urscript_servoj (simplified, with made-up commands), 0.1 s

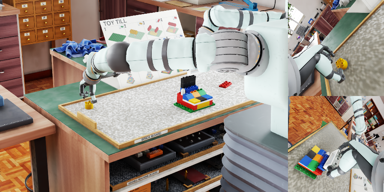R joints 73 46 -59 95 117 -74 -8, 484 -39 151, -1 -1 -100, 5 100 -1, 38, tips 13 7 98, 13 78 100, 6 37 53. L joints 73 53 -81 61 80 -43 50, 669 324 34, 0 0 -100, -100 -3 0, 29, tips 13 -11 91, 13 -68 91, 6 -36 62. Torso joints 257. Camera -785 1135 723, 75 -55 -37, -59 -81 1
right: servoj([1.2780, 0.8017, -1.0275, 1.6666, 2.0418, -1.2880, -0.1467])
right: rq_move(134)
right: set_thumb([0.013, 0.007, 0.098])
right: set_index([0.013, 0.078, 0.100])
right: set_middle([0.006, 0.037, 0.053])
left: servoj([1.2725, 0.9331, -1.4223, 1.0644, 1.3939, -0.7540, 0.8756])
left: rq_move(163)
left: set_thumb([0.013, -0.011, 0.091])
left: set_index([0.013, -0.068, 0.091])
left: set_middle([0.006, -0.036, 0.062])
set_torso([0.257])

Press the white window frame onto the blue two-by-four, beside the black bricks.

right: servoj([1.2750, 0.7404, -1.0290, 1.6160, 2.0581, -1.3054, -0.2237])
right: rq_move(181)
right: set_thumb([0.013, 0.013, 0.097])
right: set_index([0.013, 0.067, 0.100])
left: servoj([1.2727, 0.9338, -1.4224, 1.0662, 1.3933, -0.7545, 0.8771])
left: set_thumb([0.013, -0.011, 0.090])
left: set_middle([0.006, -0.036, 0.061])
